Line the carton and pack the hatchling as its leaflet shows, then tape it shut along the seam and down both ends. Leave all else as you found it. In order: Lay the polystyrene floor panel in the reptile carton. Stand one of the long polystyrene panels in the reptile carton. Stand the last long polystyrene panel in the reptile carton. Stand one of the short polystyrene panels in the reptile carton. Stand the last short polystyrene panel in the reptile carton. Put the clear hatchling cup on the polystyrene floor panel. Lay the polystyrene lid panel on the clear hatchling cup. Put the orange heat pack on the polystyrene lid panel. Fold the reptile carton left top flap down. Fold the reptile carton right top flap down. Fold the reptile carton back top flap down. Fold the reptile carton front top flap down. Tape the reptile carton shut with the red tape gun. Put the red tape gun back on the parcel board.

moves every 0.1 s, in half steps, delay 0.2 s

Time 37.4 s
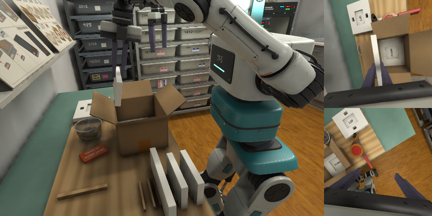C526 R494542508500600500542500591128e564485532 L457549416480598495595521524018e516491361

hold
hold
hold
L503526499508500503500e501496473
L505552498513498505500
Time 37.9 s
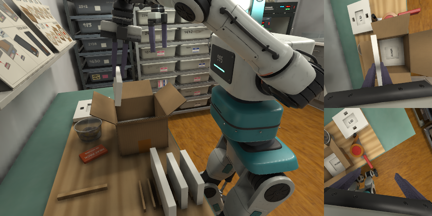C526 R494542508500600500542500591128e564485532 L457549417480598495595521524018e516491361

L503560497512498502500
L501556498
L500544500
L500532500
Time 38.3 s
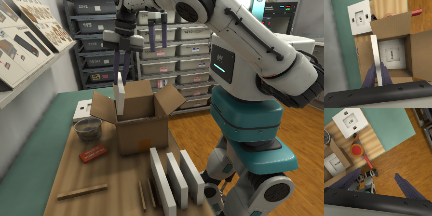C526 R494542508500600500542500591128e564485532 L458559416478598502594521527018e515493353

L501520496
L502514494498500499500
L500520500492500499500
L498530506486500497500
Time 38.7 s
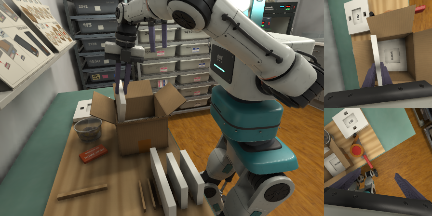C526 R494542508500600500542500591128e564485532 L458566416478598501594520526018e514494352

L498542506
L499550502
L500558500
L500562500e490518505
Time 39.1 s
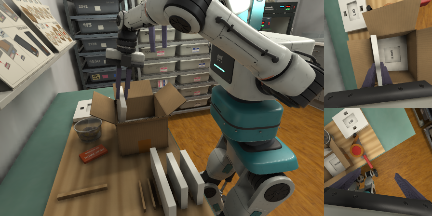C526 R494542508500600500542500591128e564485532 L457573417480598495595521525018e511498357

L499560502
L497554501
L494540500
L494528498
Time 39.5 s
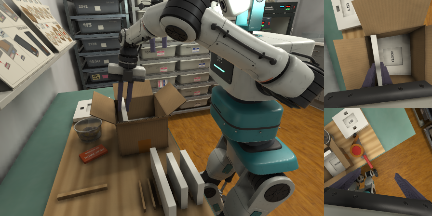C526 R494542508500600500542500591128e564486532 L457586417480598495595521525018e509502358

L492518497
L494514498500500500510
L496508499500500500503
hold
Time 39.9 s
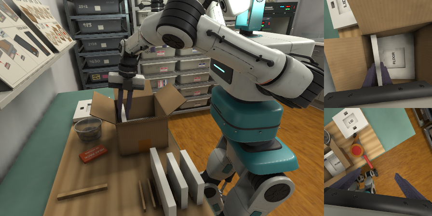C526 R494542508500600500542500591128e564485532 L456592416480598495595521525018e508505358

hold
hold
hold
hold
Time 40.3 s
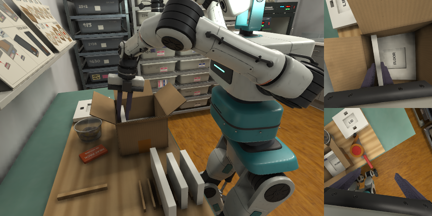C526 R494542508500600500542500591128e564485532 L456593416480598495595521525021e507505358

L498488499
L497474501
L499462502
L506452502500500500513
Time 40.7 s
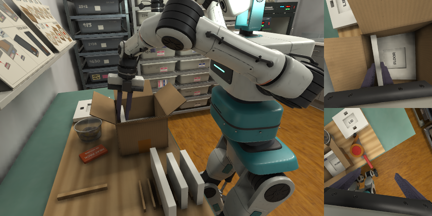C526 R494542508500600500542500591128e564485532 L455591416480598495595521525021e508504358

L511434498499500497500
L513418492499500496500
L519416475502500494500
L528426455502500494500e526462454
